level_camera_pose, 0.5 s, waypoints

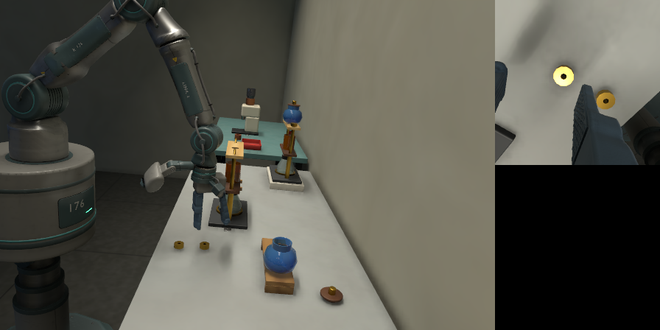R -89 475 963, -2 100 0, -92 -2 -38, 67. Base. Camera 557, 3 29 96, 100 -10 0
R478619491498600500408498462067 B500500500

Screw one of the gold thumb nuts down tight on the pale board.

R478627491499600499408499460067
